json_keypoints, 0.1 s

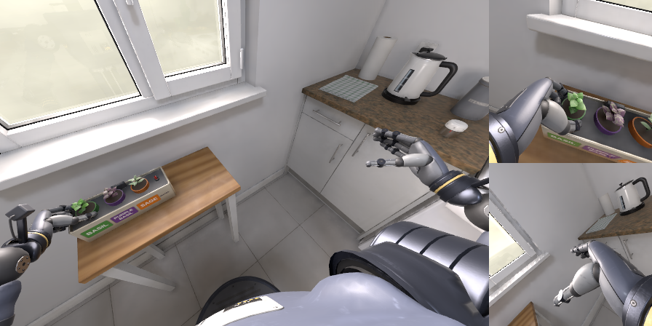R 307 -465 295, 78 56 -26, 61 -76 20, 96, tips 15 -12 123, 21 106 124, 4 106 125, -13 107 122, -28 104 102. L 522 378 96, 54 -47 -70, -66 -75 -1, 33, tips 14 -14 124, 14 -79 125, 6 -45 63, -10 -43 55, -22 -42 51. Base. Camera 124 -27 590, 63 -23 -75, -34 -94 0
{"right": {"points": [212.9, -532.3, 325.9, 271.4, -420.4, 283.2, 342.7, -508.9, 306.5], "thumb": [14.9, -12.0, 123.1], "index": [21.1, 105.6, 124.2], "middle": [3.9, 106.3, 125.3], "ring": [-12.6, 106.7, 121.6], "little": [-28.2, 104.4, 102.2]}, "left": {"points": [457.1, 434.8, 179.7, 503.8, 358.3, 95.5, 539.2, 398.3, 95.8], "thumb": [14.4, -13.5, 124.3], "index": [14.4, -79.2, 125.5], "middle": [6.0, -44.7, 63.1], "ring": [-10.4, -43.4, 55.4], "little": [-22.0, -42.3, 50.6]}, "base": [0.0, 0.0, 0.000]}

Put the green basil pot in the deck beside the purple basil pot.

{"right": {"points": [212.9, -532.4, 325.8, 271.4, -420.5, 283.2, 342.7, -509.0, 306.5]}, "left": {"points": [456.8, 434.8, 179.4, 508.6, 364.0, 95.3, 534.0, 392.7, 95.5], "thumb": [15.2, -25.4, 122.8], "index": [15.7, -67.7, 124.0], "middle": [6.0, -44.7, 63.0], "ring": [-10.6, -43.7, 55.2], "little": [-21.6, -42.2, 50.5]}}
